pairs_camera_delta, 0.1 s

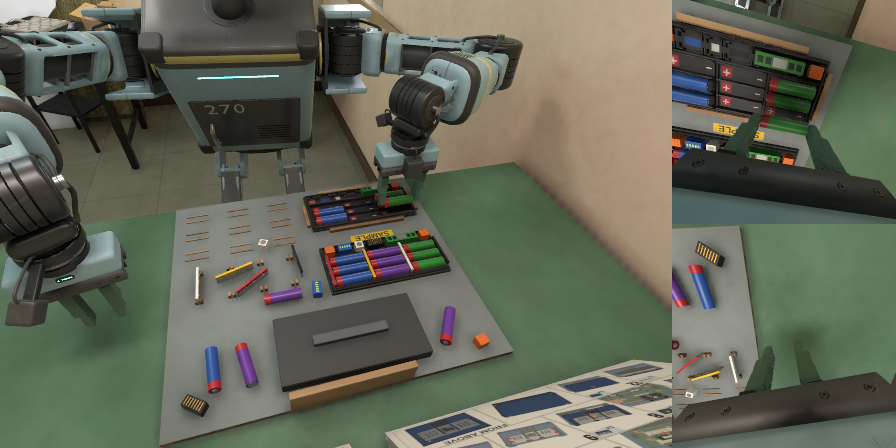R -324 123 501, -3 71 71, -90 29 -32, 28. L 131 -60 749, -2 71 70, 97 -16 19, 64. Base. Camera 546, 3 -71 -71

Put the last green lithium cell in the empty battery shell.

R: position x=+0 y=+0 z=+0 | L: position x=+0 y=+3 z=+6 grip=-2 | base forward=+0 left=+0 turn_left=+0.0
